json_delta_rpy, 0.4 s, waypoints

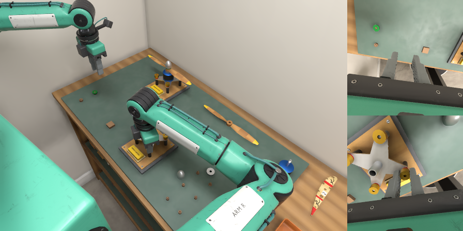R 435 41 88, 0 0 -100, -50 -87 1, 19. L 520 358 216, 0 0 -100, -15 -99 0, 29. Base. Camera 109 -305 769, 54 40 -74, 61 -79 1

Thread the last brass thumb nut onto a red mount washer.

{"right": {"position": {"x": -0.4, "y": 1.5, "z": -0.8}, "rotation": {"roll": -0.1, "pitch": 0.0, "yaw": -24.0}, "grip": 0.31}, "left": {"position": {"x": -0.1, "y": 0.4, "z": 0.0}}, "base": {"forward": 0.0, "left": -0.1, "turn_left": 0.0}}
